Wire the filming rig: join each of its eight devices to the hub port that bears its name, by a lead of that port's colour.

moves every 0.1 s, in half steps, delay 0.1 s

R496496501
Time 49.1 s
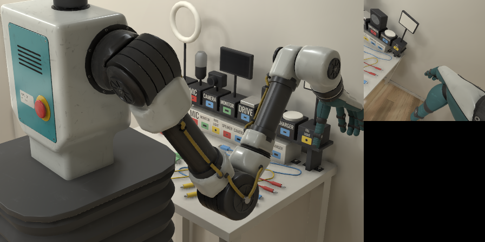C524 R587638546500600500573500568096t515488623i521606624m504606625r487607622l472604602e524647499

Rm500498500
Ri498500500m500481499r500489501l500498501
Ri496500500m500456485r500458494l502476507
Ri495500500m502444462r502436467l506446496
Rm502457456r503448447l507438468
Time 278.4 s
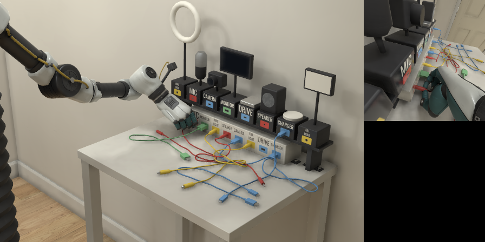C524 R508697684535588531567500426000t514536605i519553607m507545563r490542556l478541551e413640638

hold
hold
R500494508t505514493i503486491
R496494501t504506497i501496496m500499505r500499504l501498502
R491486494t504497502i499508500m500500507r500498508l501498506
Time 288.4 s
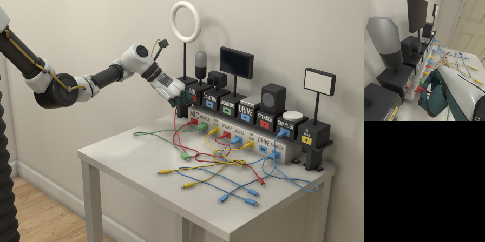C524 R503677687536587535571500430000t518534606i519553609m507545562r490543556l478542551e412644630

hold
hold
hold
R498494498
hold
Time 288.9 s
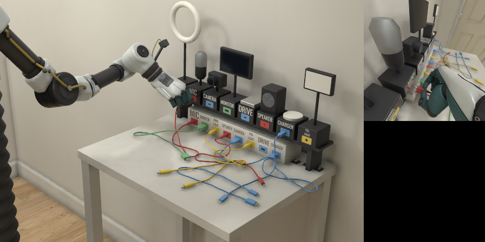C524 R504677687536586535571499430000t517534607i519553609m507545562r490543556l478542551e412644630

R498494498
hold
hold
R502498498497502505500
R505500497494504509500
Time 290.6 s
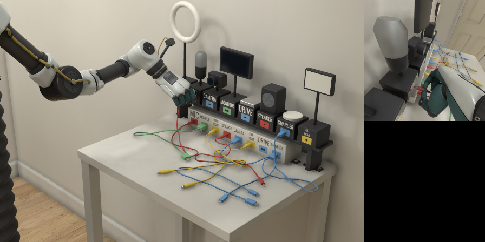C524 R506677688532589532570501429000t517535606i519553609m507545562r490543556l478542551e414641635

R502488510t504525482i506476479
R505490513t504526481i506475478
R507490515
R508490517t505525482
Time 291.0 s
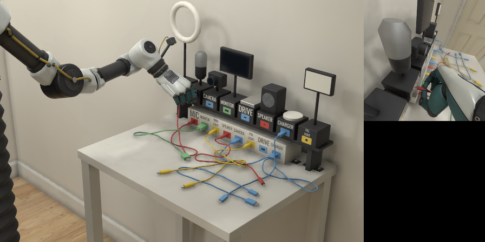C524 R507677689532589532570501428000t516536606i519553609m507545563r490543556l478542551e415640637

R508490519
hold
hold
R502490512
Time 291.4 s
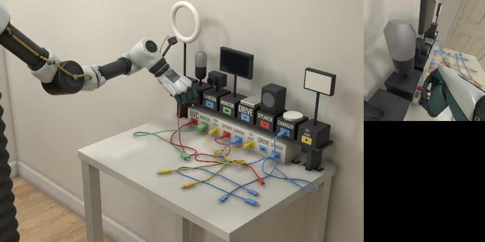C524 R508677691532589531570501428000t516536606i519554610m507545563r490543556l478542551e415638639

hold
R502490510502498500500t503517489i504482486
R501494504t501504498i501495498
R500496498500500500500t500498500i500501500
Rt500496500i499504500
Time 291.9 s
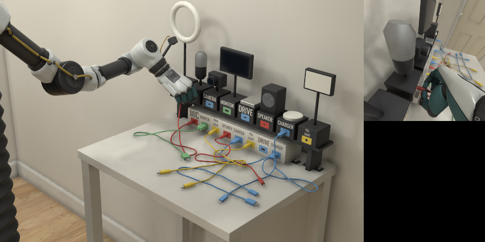C524 R508677691531589532570501428000t516536606i519554610m507545563r490543556l478542551e415638639

R496494499t500494500i499509500m500500501r500500501l500500501
R491486494t500485501i498519498m500499505r500498503l501498503
R482478483t500490501i498515498m500498507r500497504l501497504
R471476469502498498500t501495499i499508498m500498508r500498507l500499504
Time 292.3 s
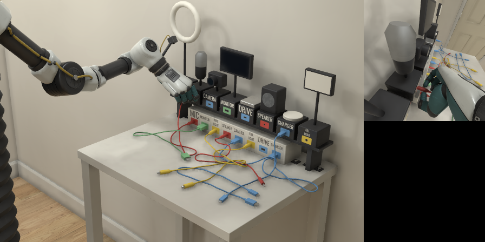C524 R507676690531590532570501428011t516528607i518563609m507545565r490543557l478542552e415639638

R461486459502494498500t501501499i500500499m499500506l500499502
R453500450502488498500r500500504l500500502
R451510451502480498500i500499500r500500502
R456526456500472500500m500500501r500500502l500500502
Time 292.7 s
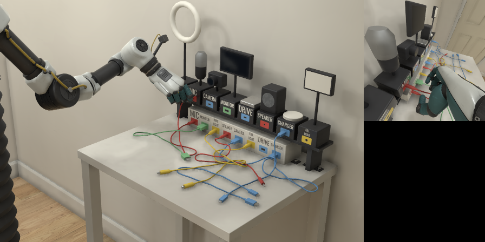C524 R500674683531589534573500431019t517523606i517571607m506543573r490540564l478539556e413645624

R465536466498468500500
R470538472498468500500l500500502
R475530477498474502500
R480524482498480502500l501500501
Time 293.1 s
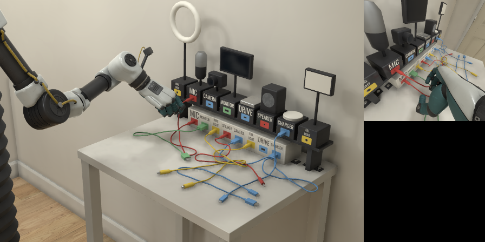C524 R492681675524589539586500449019t517523606i517570608m506543574r490540566l478539558e410649605

R487516486500484500500l501500501
R493508493
hold
hold
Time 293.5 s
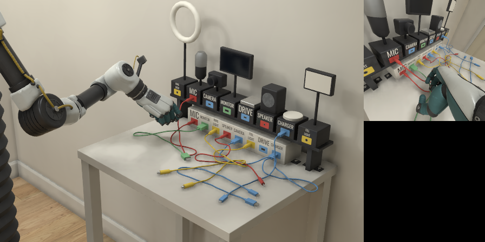C524 R489685672518589541591500459019t517523606i517570608m506543574r490540566l479539559e409648597

hold
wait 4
B500499500
B499496500
B497491500
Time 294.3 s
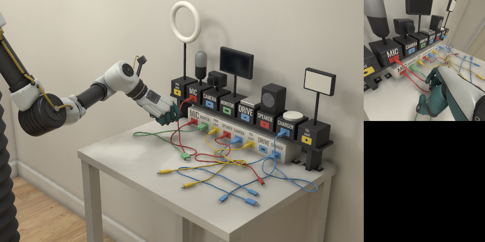C524 R489685672518589541591500459019t517523606i517570608m506543574r490540566l479539559e409649597

R500498500 B494485500
B492479500
B491473500
B489469500
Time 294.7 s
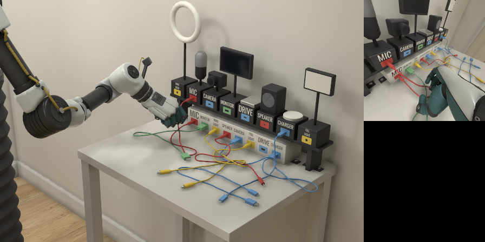C524 R495685667518589541591500459019t517523606i517570608m506543574r490540566l479539559e414648592

B488466500
B487463500
B486460500
B485459500
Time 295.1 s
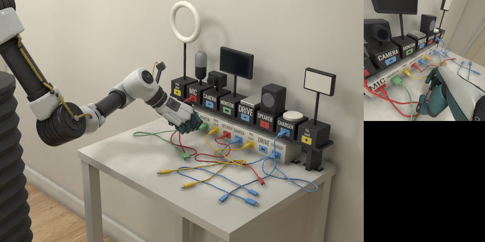C524 R506685655518589541591500459019t517523606i517570608m506543574r490540566l479539559e425648582

B486459500
B486459500
B486460500
B486463500
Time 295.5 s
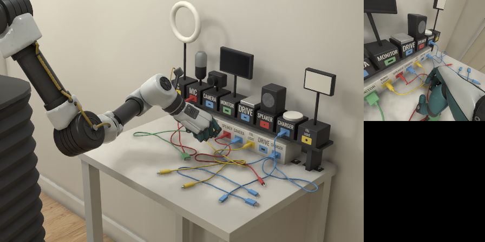C524 R520685642518589541591500459019t517523606i517570608m506543574r490540566l479539559e438649569

B488465500
B489468500
B490473500
B492478501
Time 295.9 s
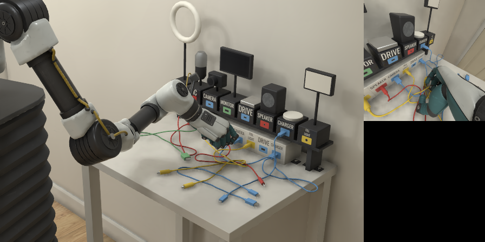C524 R531685631518589541591500459019t517523606i517570608m506543574r490540566l479539559e450649557

B494483500
B496489500
B498495500
hold
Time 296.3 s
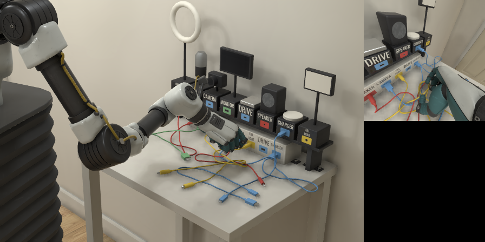C524 R536685626518589541591500459019t517523606i517570608m506543574r490540566l479539559e455649552

hold
R493498504500494500500
R488500502500486500500
R484502501498480500500
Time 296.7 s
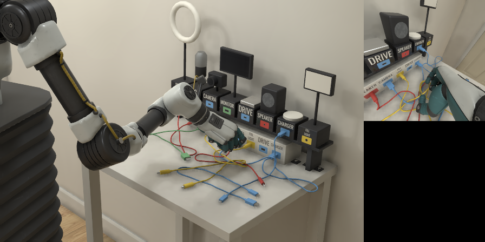C524 R534685627517589542592500462019t517523606i517570608m506543574r490540566l479539559e455649551

R478502502498474500500
R473502506498470500500
R469502506498466500500
R467502507498464500500
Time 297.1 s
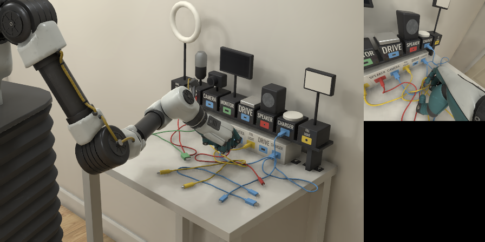C524 R529686628508590543598500481019t517523606i517570608m506543574r490540566l479539559e455647545

R467504507498464500500
R467504509498466500500
R465504509498466500500
R459508510498466500500
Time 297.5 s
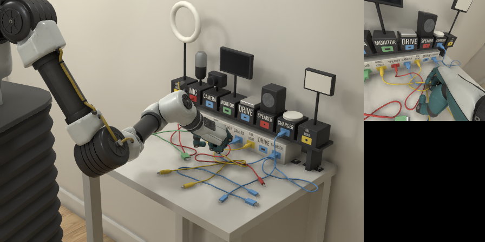C524 R522688629497591542600500507019t517523606i517570608m506543574r490540566l479539559e456645538

R455510511500466498500
R449514512500470498500
R446514513498472500500
R451512512498478500500
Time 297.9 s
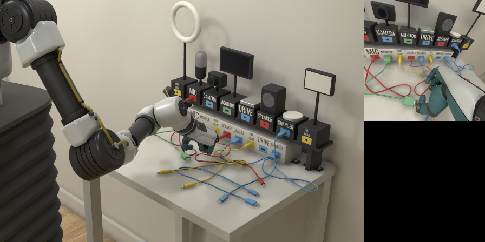C524 R512691631488591539595499530019t517523606i517570608m506543574r490540566l479539559e454645534

R463510510500484500500
R478506504500490500500
hold
hold
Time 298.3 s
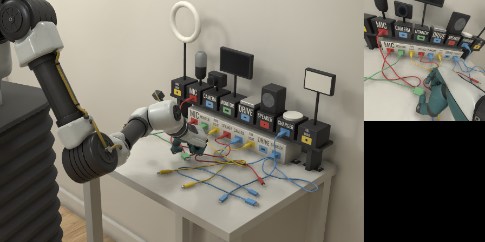C524 R505693632484591537592500540019t517523606i517570608m506543574r490540566l479539559e450647534

hold
R496512511500498500500
R491526518
R491530516500498500500
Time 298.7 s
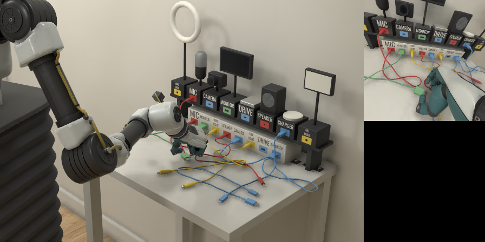C524 R505695633484591537591500541019t517523606i517570608m506543574r490540566l479539559e450647535

R496526509
R499522504
R498518502
R498510500
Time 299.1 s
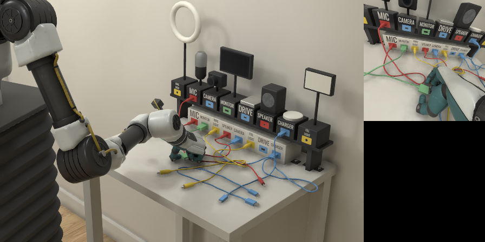C524 R504701635483591537591500541019t517523606i517570608m506543574r490540566l479539559e446651539

hold
hold
Rt500504501i500495501
hold
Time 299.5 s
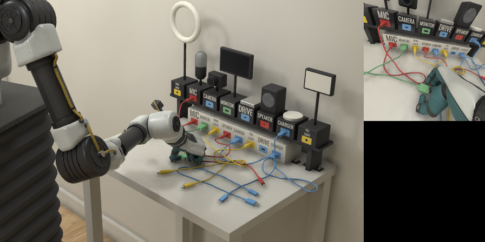C524 R504701635483591537591499542018t517524606i517570607m506543574r490540566l479539559e446651540

hold
Rt500503500i501495500
Ri501495500
Rt499498500i501495500
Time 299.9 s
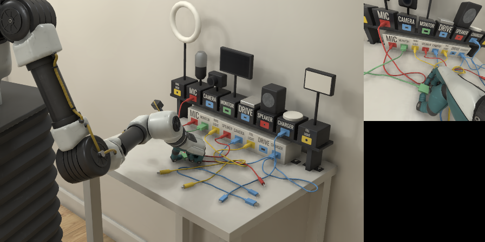C524 R504701635484591537591499542012t518527606i518565608m506543574r490540566l479539559e446651540

R498504500i500495500
Ri500495500
Ri500495500
Ri500495500
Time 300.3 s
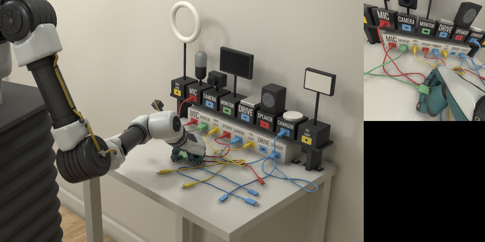C524 R505701636484591538591499542011t518526606i518561608m506543574r490540566l479539559e446651540

Ri500499499
Rt501510497i502491495m500500499r500500499l500500499
Rt502520492i504482488m500500497r500500497l500500497
Rt502526487i505477483
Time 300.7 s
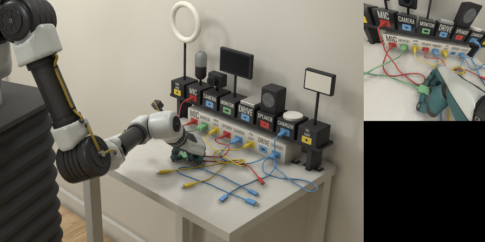C524 R505701635484591537591499542009t518527606i518560608m506543573r490540566l479539559e446651540

R498498500t502526486i505476482m500500497r500500497
R498488500498498500500t502526485i505475482m500500497r500500497l501501498
R498480502498494500500i505474481m500500497l501501498
R500478502500488500500t502523487i505476484m500500497r500500497l501501498
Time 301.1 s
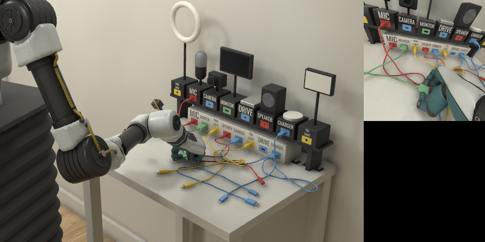C524 R504700635483592537590500543007t519530607i518561609m506543569r490540562l479540556e446651539

R500480500500482500500t501518490i504479487m500500497r500500497l500500498
R498480500500480500500t500513492i503483490m500500497l500500498
R498484502500478502500t499512493i503484491m500500497r500501497l500500498
R496488503500474502500m500500497l500501498
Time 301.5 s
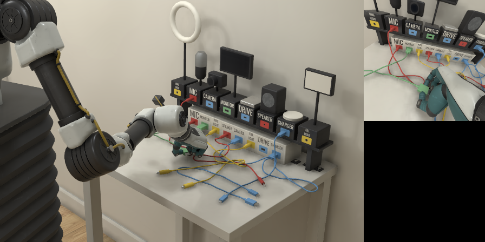C524 R504696635478591534584500554007t519530608i518561610m506544566r491540559l479540553e451647537

R495492503500470500500
R491496504500466500500t501512494m500501498r499501499l500501499
R491498506500464500500
R491496506500462500500t503513492i498483489r499501499
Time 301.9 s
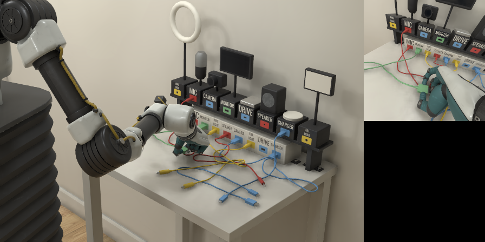C524 R503696635471591528570500572007t517530607i524560610m506544563r490541557l478542551e458643535

R491496506500462500500t503513493m500501500r500501499
R491496506500462500500
R491498504500462500500i502483490r500501499
R491498504500462500500t500512493i503485491
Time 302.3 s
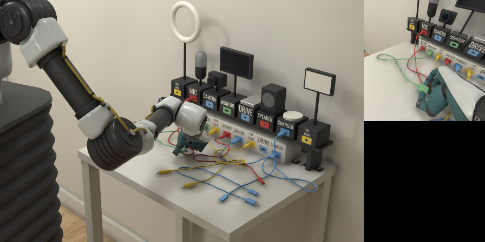C524 R501696636464591519547500588008t520530608i518560609m506545562r490542556l478542551e464640538

R489496506500462500500
R489496506500462500500i499484490
R489498506500462500500
R489498504500462500500
